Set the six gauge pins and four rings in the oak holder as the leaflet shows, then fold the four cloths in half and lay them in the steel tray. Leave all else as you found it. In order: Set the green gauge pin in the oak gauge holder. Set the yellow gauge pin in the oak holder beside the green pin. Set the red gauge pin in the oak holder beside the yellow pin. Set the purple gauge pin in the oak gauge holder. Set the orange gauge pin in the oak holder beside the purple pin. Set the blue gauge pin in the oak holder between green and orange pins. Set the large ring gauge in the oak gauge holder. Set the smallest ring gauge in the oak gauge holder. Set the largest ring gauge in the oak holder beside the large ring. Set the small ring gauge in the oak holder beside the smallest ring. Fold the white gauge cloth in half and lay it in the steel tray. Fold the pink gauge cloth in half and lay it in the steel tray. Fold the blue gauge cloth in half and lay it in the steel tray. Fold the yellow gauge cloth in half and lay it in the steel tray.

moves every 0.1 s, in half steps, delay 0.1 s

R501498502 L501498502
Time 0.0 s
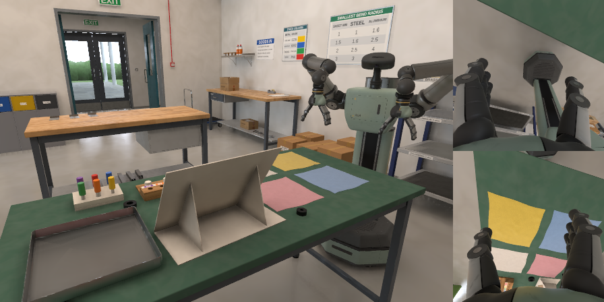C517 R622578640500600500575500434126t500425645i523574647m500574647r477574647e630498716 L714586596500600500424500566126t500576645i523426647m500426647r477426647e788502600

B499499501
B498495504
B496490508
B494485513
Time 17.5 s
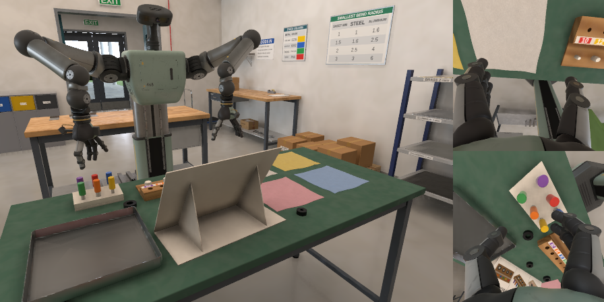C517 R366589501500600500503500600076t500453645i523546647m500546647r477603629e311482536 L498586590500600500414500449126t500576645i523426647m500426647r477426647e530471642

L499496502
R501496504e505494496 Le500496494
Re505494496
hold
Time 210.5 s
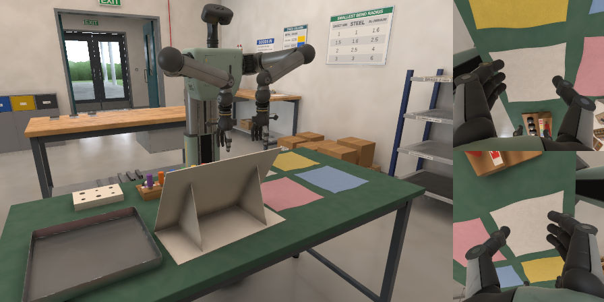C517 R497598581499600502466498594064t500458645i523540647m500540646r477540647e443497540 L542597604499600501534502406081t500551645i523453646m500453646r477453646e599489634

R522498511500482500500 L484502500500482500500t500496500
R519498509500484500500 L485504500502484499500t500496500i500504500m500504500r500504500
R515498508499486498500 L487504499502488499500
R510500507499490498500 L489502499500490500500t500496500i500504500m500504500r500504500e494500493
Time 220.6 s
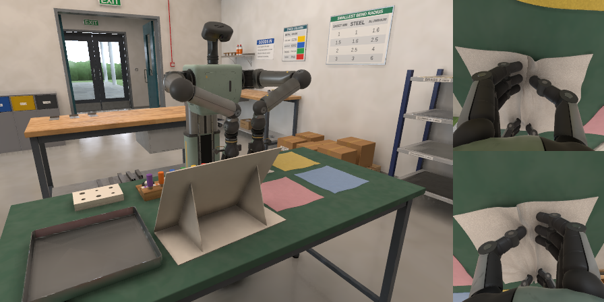C517 R503632582499600502449498586011t500489640i523521645m500518644r477517644e452526542 L538631603499600502551502414008t500509639i523483644m500483644r477481644e595521628

Rt500495504i500498501m500501502r500501502 Lt500505504i500500502m500500502r500500502
Rt500495503r500501501 Lt500505503
Rt500495502i500499501m500501501r500502501 Lt500505502i500499501r500498501
Rt500494502i500501501m500503501r500503501 Lt500507502i500497501m500497501r500497501
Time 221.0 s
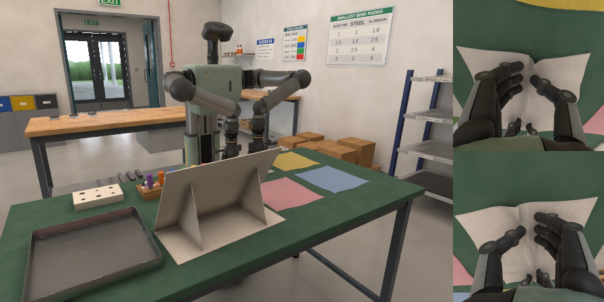C517 R503631582499600502449498586013t500486643i523518646m500517646r477517646e452526542 L538631603499600502551502414011t500512642i523483645m500483645r477484645e595521628

Rt500492502i500503501m500504501r500504501 Lt500509502i500496501m500495501r500495501
Rt500492502i500504501m500505501r500504501 Lt500509502i500495501
Rt500492502r500504501 Lt500510502i500495501m500495501r500495501
Rt500491502i500504501m500504501r500504501 Lt500510502i500495501r500495501
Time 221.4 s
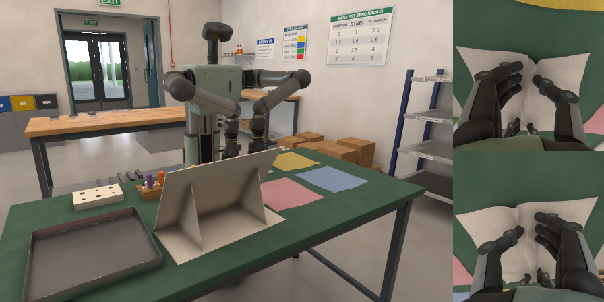C517 R503631582499600501449498586019t500482643i523519646m500519646r477519646e452526542 L538630603499600501551501414018t500516643i523482646m500481646r477482646e595521628

Rt500491502i500505501m500504501r500504501 Lt500511502i500495501m500496501r500495501
Rt500495502i500502501m500502501r500501501 Lt500507502i500497501m500498501r500498501
Rt500500501i500500501m500499500r500499500 Lt500501501i500499501m500499501
Rt500505499i500497499m500497499r500497499 Lt500495499i500502500m500502500r500503500
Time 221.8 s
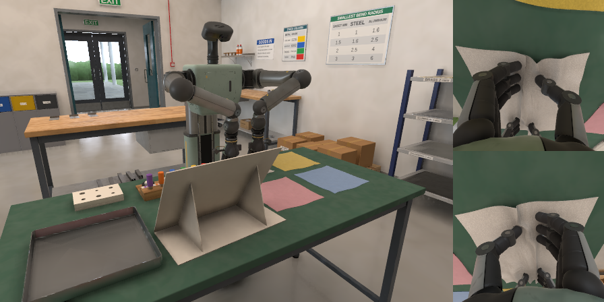C517 R503631582499600501449498586023t500480644i523520646m500521646r477520647e452526542 L538630603499600501551501414023t500520644i523480646m500479646r477480646e595520628

Rt500509497i500495498m500495498r500494498 Lt500489497i500505499m500505499r500506499
Rt500510497i500494499m500495499 Lt500485495i500508498m500508498r500508498
Rt500514494i500492498m500493498r500493498 Lt500482492i500510497m500511497r500511497
Rt500512496m500494499r500494499 Lt500488495
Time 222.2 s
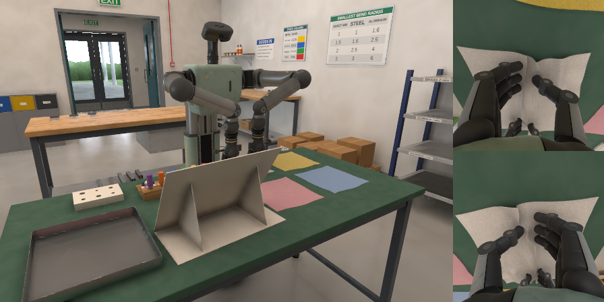C517 R503631582499600501449498586014t500485642i523517645m500517645r477516645e452526542 L538631603499600502551502414012t500512642i523483645m500483645r477482646e595521628

Rt500506498i500494499 Lt500495499i500505499m500504499
Rt500501501m500498500r500498500 Lt500502502i500501501m500502500r500502500
Rt500499502i500496500 Lt500503503m500502501r500499502
Lr500499501
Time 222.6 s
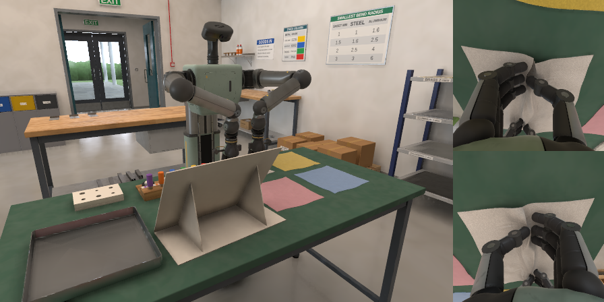C517 R503632582499600502449498586001t500493640i523514645m500512645r477511644e452526542 L538631603499600501551502414002t500506640i523489644m500486645r477489644e595521628

Rt500504499i500494499m500497500r500497500 Lt500499501i500502500m500504500r500502500
Rt500505498i500493498m500496499 Lt500496499i500503500m500505499
Rt500511495i500489497m500492498r500493498 Lt500490496i500506499m500508498r500506499
Rt500512494i500490497m500491497r500493497 Lt500490495i500506498m500509497r500506498
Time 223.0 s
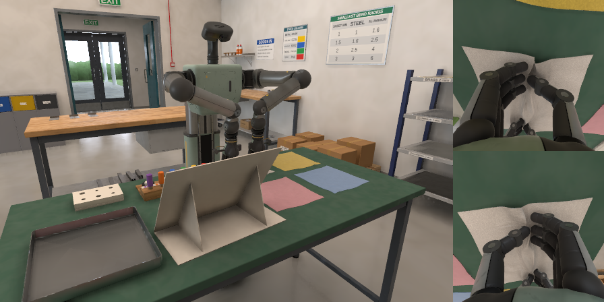C517 R503631582499600501449498586000t500494641i523511645m500512645r477509645e452526542 L538631603499600501551502414002t500506641i523490645m500487645r477490645e595521628

Rt500514493i500492498m500489497r500492497 Lt500486493i500508497m500512496r500509497
Rt500514492i500495498m500488496 Li500508497m500513496
Rt500515492r500493498 Lt500487493r500507497
Rm500487496 Li500505498m500514495r500507497
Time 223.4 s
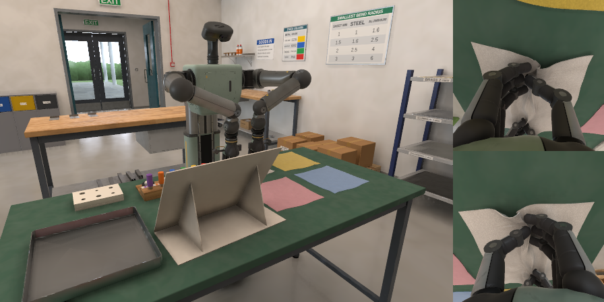C517 R503631582499600501449498586000t500495641i523501642m500512645r477506644e452526542 L538631603499600502551502414000t500502640i523497643m500486646r477494644e595521628

hold
Ri500499500 Lt500488493m500515495
Rt500515492i500498500m500486496r500493497 Li500501500
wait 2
Rt500516491m500485495r500493497
Ri500499500
hold
Rr500492497
R498498501 L502500499
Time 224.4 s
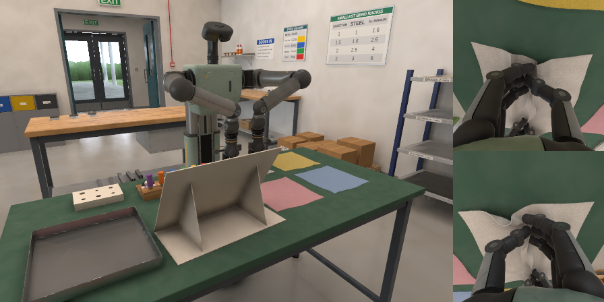C517 R503631582499600501449498586000t500495642i523499642m500513646r477505644e452526542 L538630603499600501551502414000t500501640i523501642m500486646r477495644e595521628

R498494501 L502496499
R498490501i500499500 L501492502
R496484501t500517491 L501488502t500489494i500501500m500516495r500506498
R496482501 L499484502m500516494
